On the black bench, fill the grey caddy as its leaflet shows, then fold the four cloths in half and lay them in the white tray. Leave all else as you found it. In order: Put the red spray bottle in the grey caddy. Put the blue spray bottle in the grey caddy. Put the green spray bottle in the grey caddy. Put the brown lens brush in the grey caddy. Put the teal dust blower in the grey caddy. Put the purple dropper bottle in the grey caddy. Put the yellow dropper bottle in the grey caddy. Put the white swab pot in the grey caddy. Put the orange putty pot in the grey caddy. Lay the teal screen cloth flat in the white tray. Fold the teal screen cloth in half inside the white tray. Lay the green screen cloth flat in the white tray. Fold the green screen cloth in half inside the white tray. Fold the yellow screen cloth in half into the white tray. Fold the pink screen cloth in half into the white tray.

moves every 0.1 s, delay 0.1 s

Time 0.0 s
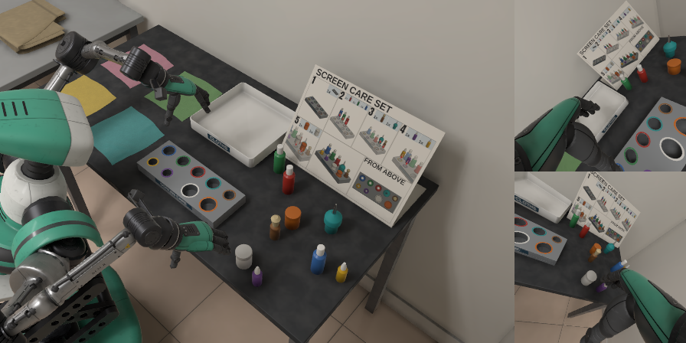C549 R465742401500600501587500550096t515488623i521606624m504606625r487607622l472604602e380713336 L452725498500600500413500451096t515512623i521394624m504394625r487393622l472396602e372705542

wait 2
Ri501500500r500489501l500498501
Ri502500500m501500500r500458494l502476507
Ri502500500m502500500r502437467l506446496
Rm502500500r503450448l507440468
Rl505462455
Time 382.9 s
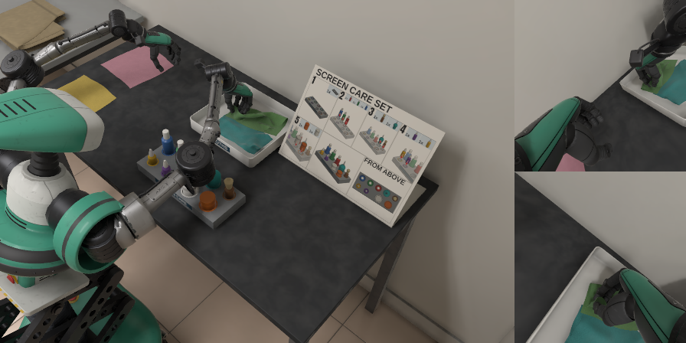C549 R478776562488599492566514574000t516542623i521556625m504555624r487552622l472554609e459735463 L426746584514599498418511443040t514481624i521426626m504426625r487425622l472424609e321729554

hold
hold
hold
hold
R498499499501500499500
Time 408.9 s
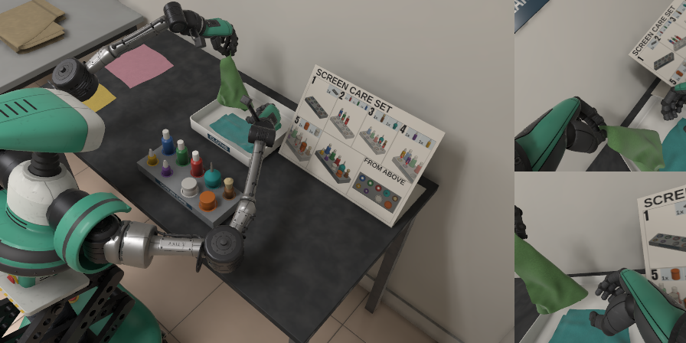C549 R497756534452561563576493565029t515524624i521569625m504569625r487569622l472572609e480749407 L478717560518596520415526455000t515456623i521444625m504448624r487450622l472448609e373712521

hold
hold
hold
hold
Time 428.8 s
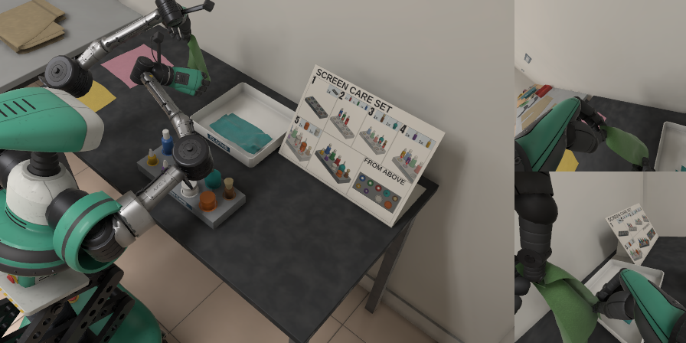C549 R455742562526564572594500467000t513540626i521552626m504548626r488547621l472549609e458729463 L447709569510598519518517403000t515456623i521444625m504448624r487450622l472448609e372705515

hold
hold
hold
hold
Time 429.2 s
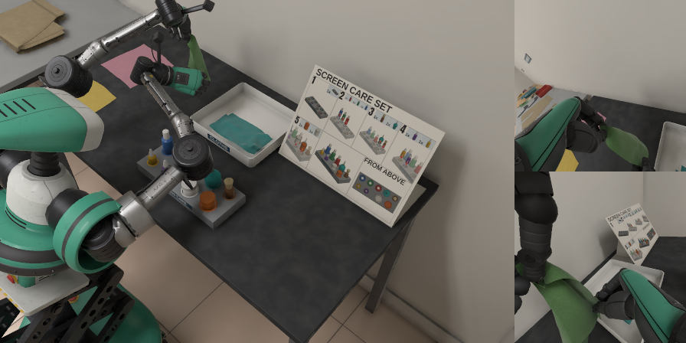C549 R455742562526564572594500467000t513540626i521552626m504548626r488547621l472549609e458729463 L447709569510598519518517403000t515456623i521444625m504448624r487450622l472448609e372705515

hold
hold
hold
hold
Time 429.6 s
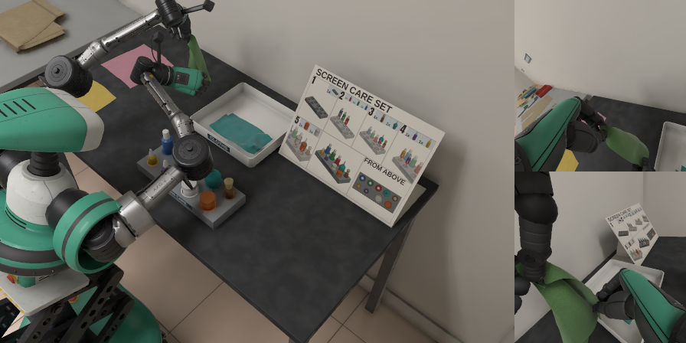C549 R455742562526564572594500467000t513540626i521552626m504548626r488547621l472549609e458729463 L447709569510598519518517403000t515456623i521444625m504448624r487450622l472448609e372705515

hold
hold
hold
hold
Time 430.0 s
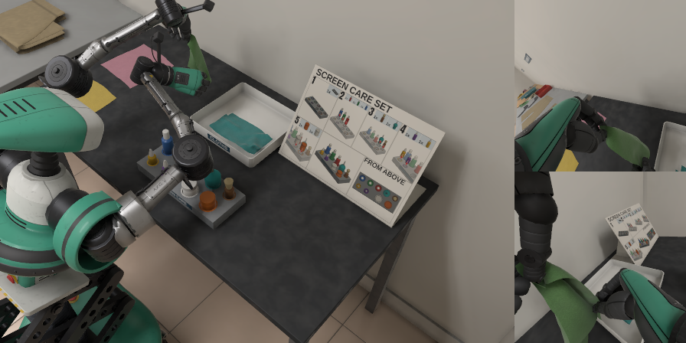C549 R455742562526564572594500467000t513540626i521552626m504548626r488547621l472549609e458729463 L447709569510598519518517403000t515456623i521444625m504448624r487450622l472448609e372705515

hold
hold
hold
hold
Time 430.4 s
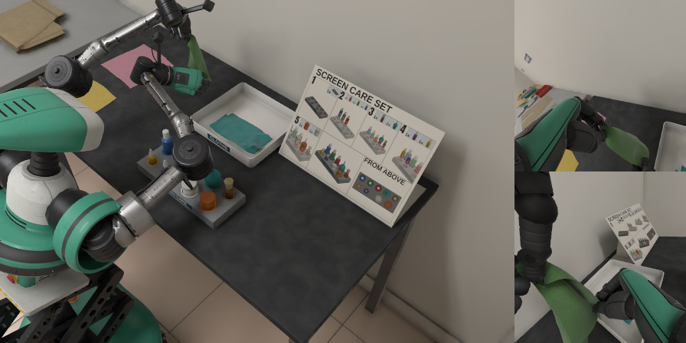C549 R455742562526564572594500467000t513540626i521552626m504548626r488547621l472549609e458729463 L447709569510598519518517403000t515456623i521444625m504448624r487450622l472448609e372705515

hold
hold
hold
hold
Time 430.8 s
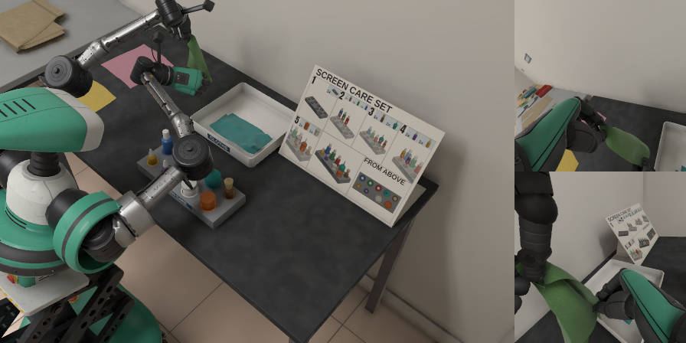C549 R455742562526564572594500467000t513540626i521552626m504548626r488547621l472549609e458729463 L447709569510598519518517403000t515456623i521444625m504448624r487450622l472448609e372705515

hold
hold
hold
hold
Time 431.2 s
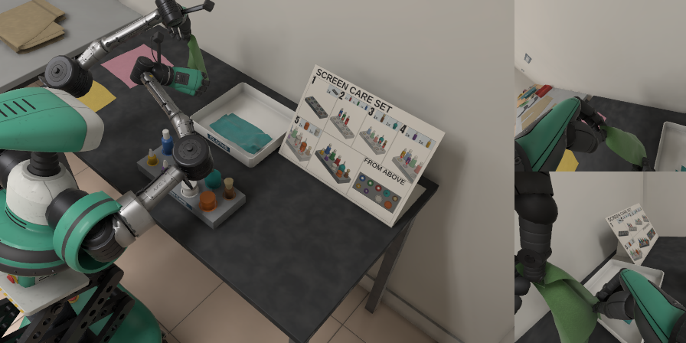C549 R455742562526564572594500467000t513540626i521552626m504548626r488547621l472549609e458729463 L447709569510598519518517403000t515456623i521444625m504448624r487450622l472448609e372705515

hold
hold
hold
hold
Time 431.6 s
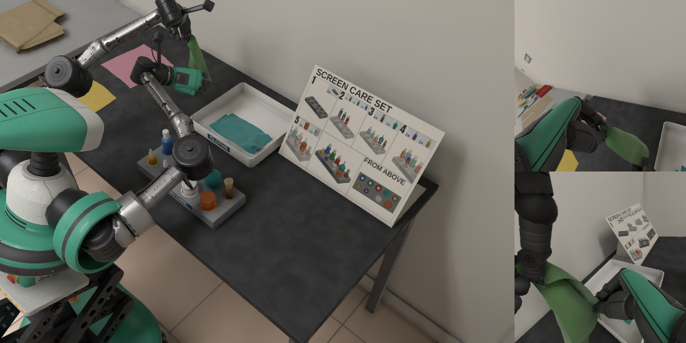C549 R455742562526564572594500467000t513540626i521552626m504548626r488547621l472549609e458729463 L447709569510598519518517403000t515456623i521444625m504448624r487450622l472448609e372705515

hold
hold
hold
hold
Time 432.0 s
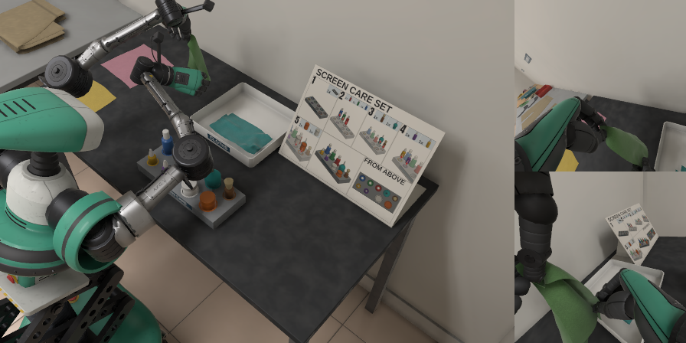C549 R455742562526564572594500467000t513540626i521552626m504548626r488547621l472549609e458729463 L447709569510598519518517403000t515456623i521444625m504448624r487450622l472448609e372705515

hold
hold
hold
hold
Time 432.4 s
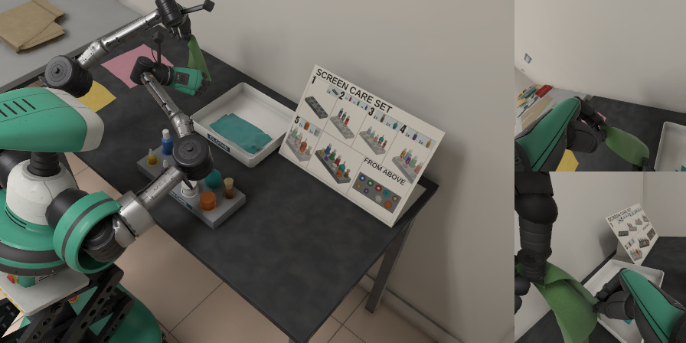C549 R455742562526564572594500467000t513540626i521552626m504548626r488547621l472549609e458729463 L447709569510598519518517403000t515456623i521444625m504448624r487450622l472448609e372705515

hold
hold
hold
hold
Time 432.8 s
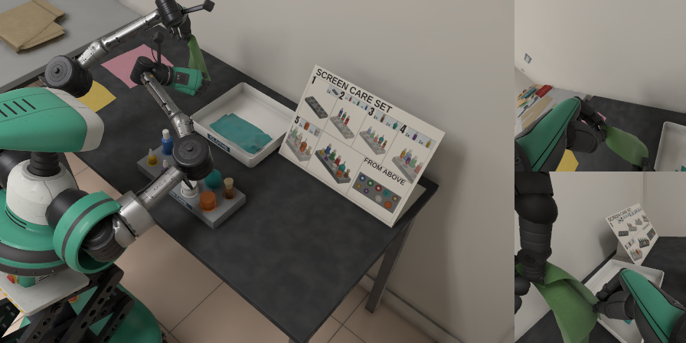C549 R455742562526564572594500467000t513540626i521552626m504548626r488547621l472549609e458729463 L447709569510598519518517403000t515456623i521444625m504448624r487450622l472448609e372705515

hold
hold
hold
hold
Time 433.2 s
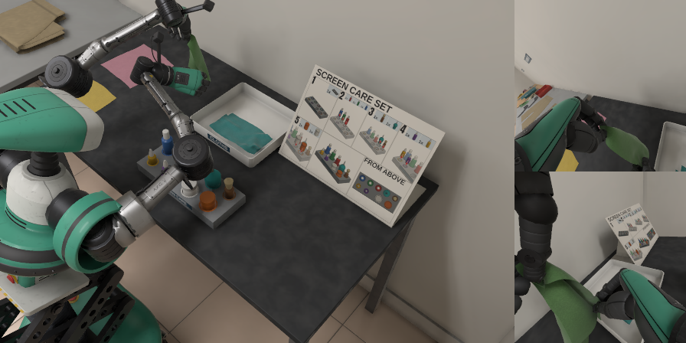C549 R455742562526564572594500467000t513540626i521552626m504548626r488547621l472549609e458729463 L447709569510598519518517403000t515456623i521444625m504448624r487450622l472448609e372705515

R501500498501497500500 L500499501499501500500
R503500495502494500500 L500499502499503500500
R506501492503490499500 L501499502498504499500
R507500491503487499500 L501498503498506499500
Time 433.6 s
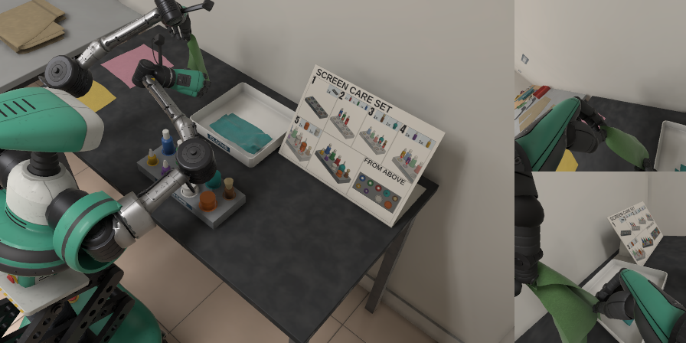C549 R455742560521563575596500472000t513540626i521552626m504548626r488547621l472549609e461730461 L447709570511598518515516402000t515456623i521444625m504448624r487450622l472448609e372705515

R508498490501485499500e521504472 L502499502499509499500
R508496491499485500500e518500472 L502500501500512499500
R509495493497485500500 L501501500501514498500
R510493494497485500500 L501501498501515498500e475495523
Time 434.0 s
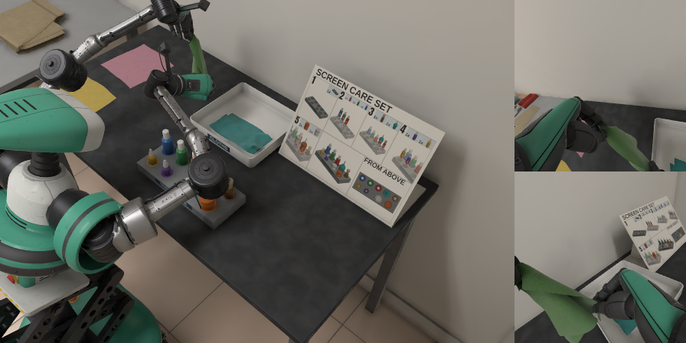C549 R458742557506562578600500493000t513540626i521552626m504548626r488547621l472549609e469731449 L448710570514598515501515401000t515456623i521444625m504448624r487450622l472448609e367704520

R510493494497485500500 L502501497501515498500
R510493494496485500500 L502501497501515498500
R511493493496486500500 L502503497501514499500
R512493493496486499500 L503503498501514499500
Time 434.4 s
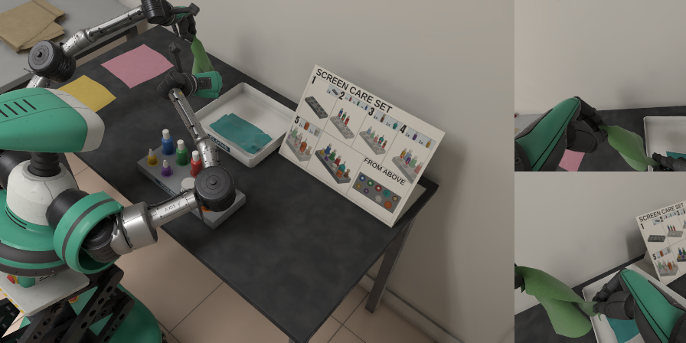C549 R462739554489566574599499515000t513540626i521551626m504548626r488547621l472549609e474732440 L449711569520597513480517403000t515456623i521444625m504448624r487450622l472448609e358704529

R514491492496486497500 L506503497500513498500
R515491491496486495500 L507504497500512498500
R516490490496487494500 L508504496500512499500
R516491490496487494500e503497485 L508504496500512499500
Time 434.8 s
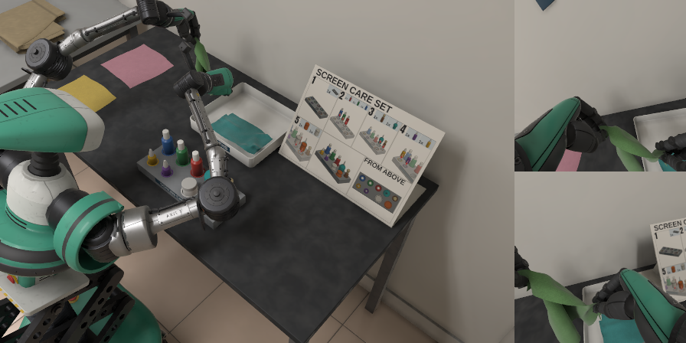C549 R468736551478571567594496535000t513540626i521551626m504548626r488547621l472549609e476733433 L452713568523597510463518409000t515456623i521444625m504448624r487450622l472448609e353706534

R516490491496487494500 L508504496500511498500
R516490491496487494500 L508504497500511498500
R516491490496487494500m501494497 L508505497500511499500
R516491491496487494500 L509505497501511499500
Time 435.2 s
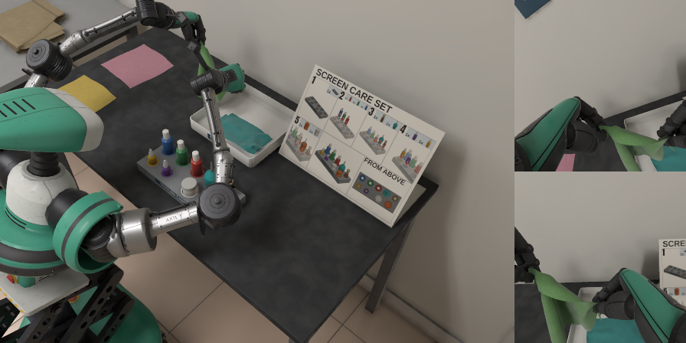C549 R473732547474576559586491550000t513540626i521551626m504548626r488547621l472549609e477732427 L455714566526596506450519416000t515456622i521444625m504448624r487450622l472448609e352708537

R516491491496487494500 L508504496501511499500
R516490491496487494500 L508504496500511499500
R515490491495488493500 L509504496500510499500
R515489491495490491500 L511505495501509499500
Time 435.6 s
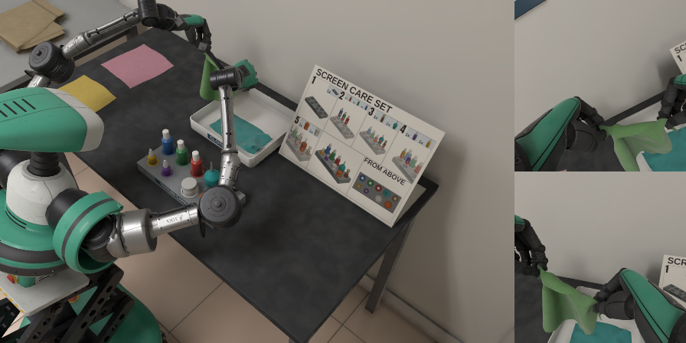C549 R481728543470582548572487568000t513540626i521551626m504548626r488547621l472549609e478732426 L460716564528596502436520426000t515456622i521444625m504448624r487450622l472448609e353711539

R515490491495492490500 L512505493502507500500t502491497
R515490491495494489500 L513505492503505501500
R514489491495495488500 L513506492503504501500e509500494
R514489491495495488500e497488501 L513506493502504501500e509499493
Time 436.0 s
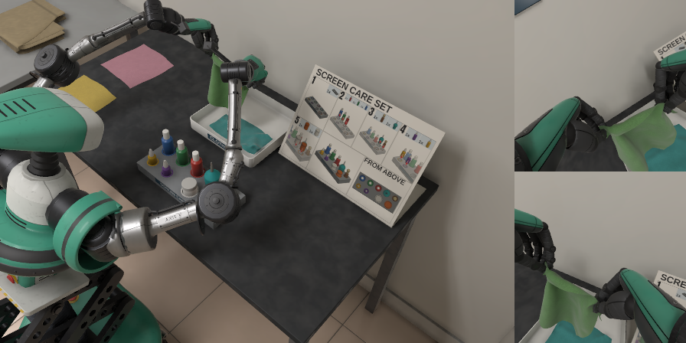C549 R488725539478590539561482577000t513540626i521551626m504548626r488547621l472549609e477730427 L465719562527596502429522433000t515456623i521443626m504448624r487450622l472448609e356713538

R514490492494495489500 L513505493502504501500
R514489491495495488500 L513505492503504501500
R514490491495495488500 L513506492503504501500
R514490492495495489500 L513506493503504501500r500501500
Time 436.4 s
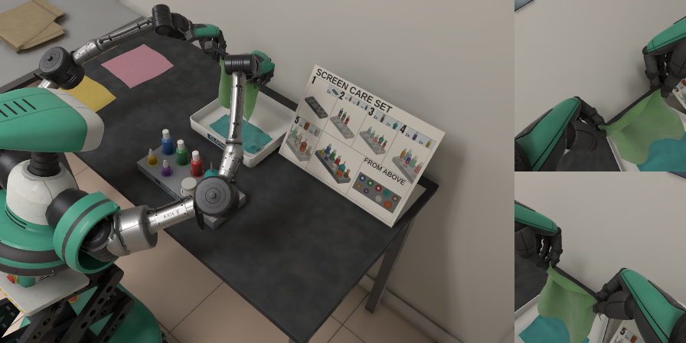C549 R495721535492595531552478583000t513540626i521551626m504548626r488547621l472549609e476725428 L470722559526597504424523439000t515455623i521443626m504448624r487450622l472448609e360713535

R511491494496496491500 L511504495502503500500
R508494495497497493500 L508503496501502500500
R504497497 L504501497501501500500
hold
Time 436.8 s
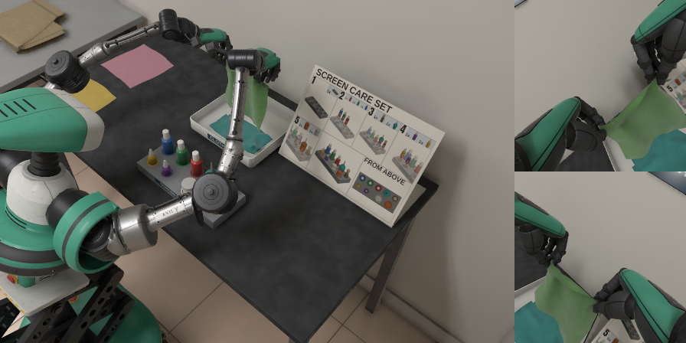C549 R500718532502597525544477587000t513540626i521551626m504548626r488547621l472549609e475723429 L475724556525597505422523443000t515455623i521443626m504448624r487451622l472448609e364715532

hold
hold
hold
R500499499
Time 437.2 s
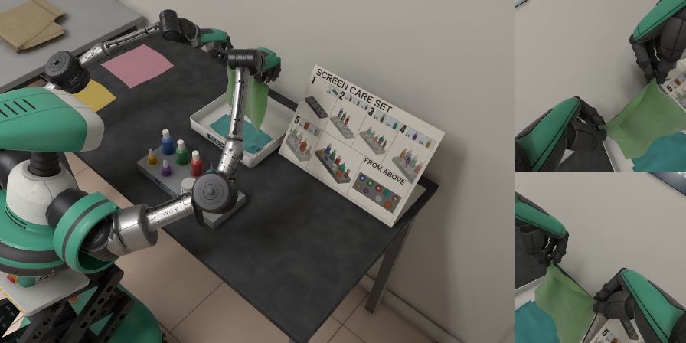C549 R500718532502597525544477587000t513540626i521551626m504548626r488547621l472549609e475723429 L475724557525597505422524442000t515455623i521443626m504448624r487451622l472448609e365715532

hold
hold
hold
hold
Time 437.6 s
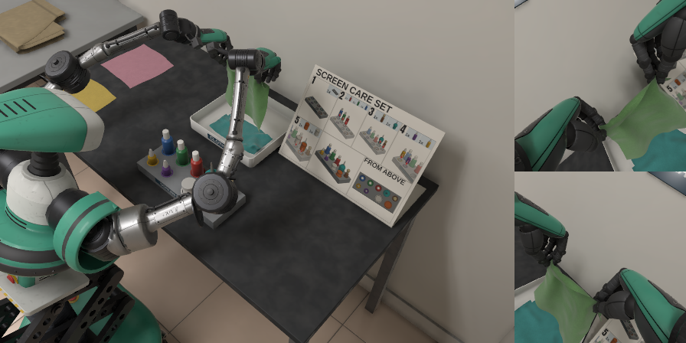C549 R500718532502597525544477587000t513540626i521551626m504548626r488547621l472549609e475723429 L475723556525597505422524442000t515455623i521443626m504448624r487451622l472448609e364715532

hold
hold
hold
hold
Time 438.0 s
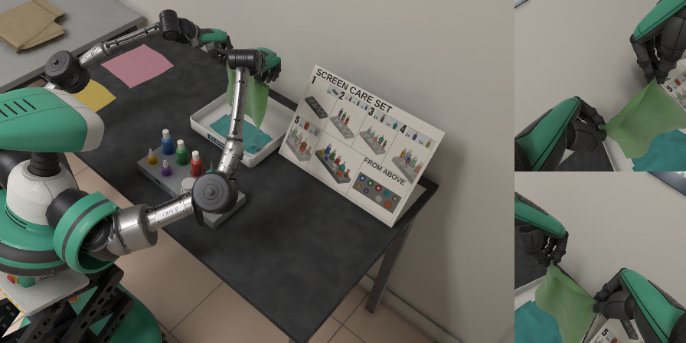C549 R500718532502597525544477587000t513540626i521551626m504548626r488547621l472549609e475723429 L475723557525597505422524442000t515455623i521443626m504448624r487451622l472448609e364715532

hold
hold
hold
hold
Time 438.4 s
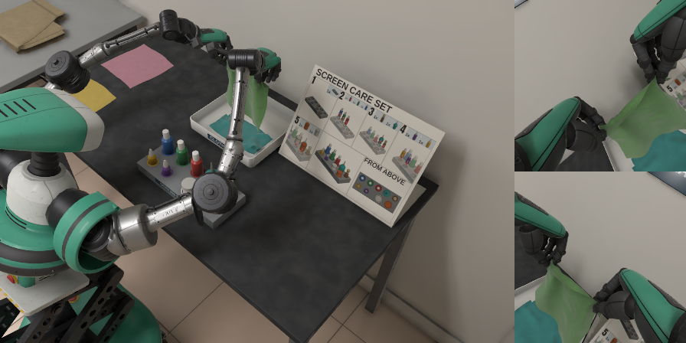C549 R500718532502597525544477587000t513540626i521551626m504548626r488547621l472549609e475723429 L475723557525597505422524442000t515455623i521443626m504448624r487451622l472448609e364715532

hold
hold
hold
hold
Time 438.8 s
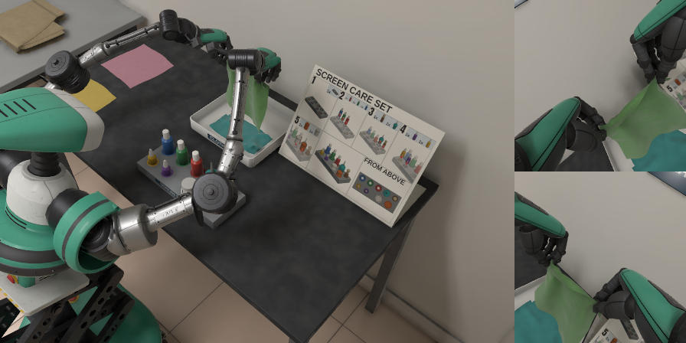C549 R500718532502597525544477587000t513540626i521551626m504548626r488547621l472549609e475723429 L475723557525597505422524442000t515455623i521443626m504448624r487451622l472448609e364715532

hold
hold
hold
hold
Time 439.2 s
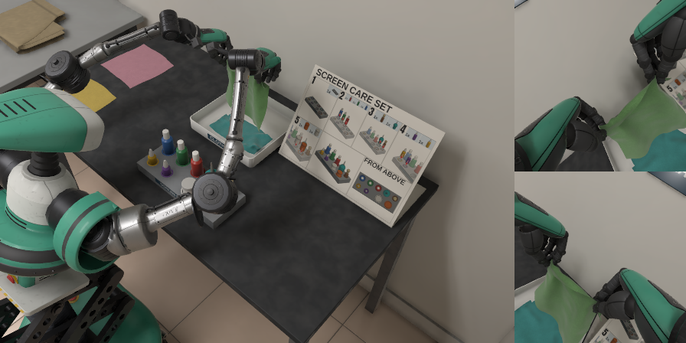C549 R500718532502597525544477587000t513540626i521551626m504548626r488547621l472549609e475723429 L475723557525597505422524442000t515455623i521443626m504448624r487451622l472448609e364715532

hold
hold
hold
hold
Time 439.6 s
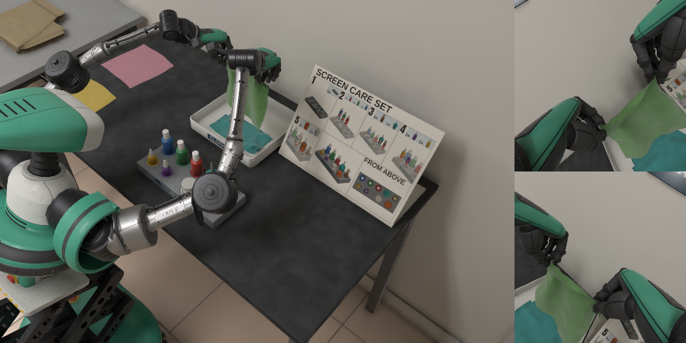C549 R500718532502597525544477587000t513540626i521551626m504548626r488547621l472549609e475723429 L475724557525597505422524442000t515455623i521443626m504448624r487451622l472448609e364715532

hold
hold
hold
hold
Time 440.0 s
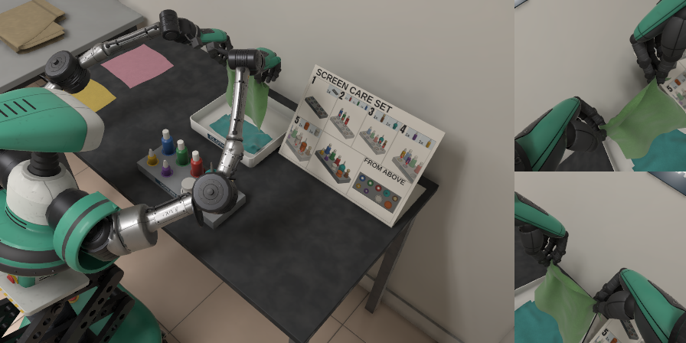C549 R500718532502597525544477587000t513540626i521551626m504548626r488547621l472549609e475723429 L475723557525597505422524442000t515455623i521443626m504448624r487451622l472448609e364715532

hold
hold
hold
hold
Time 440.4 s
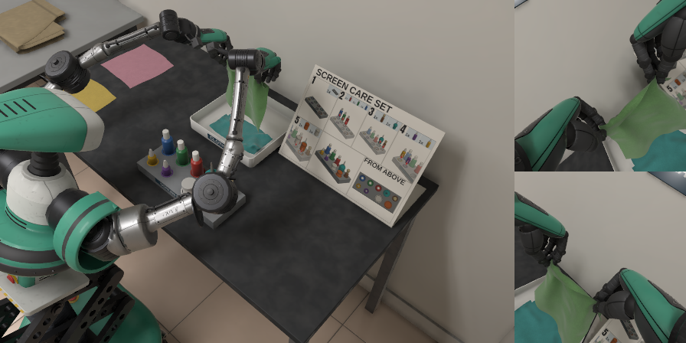C549 R500718532502597525544477587000t513540626i521551626m504548626r488547621l472549609e475723429 L475723557525597505422524442000t515455623i521443626m504448624r487451622l472448609e364715532

hold
hold
hold
hold
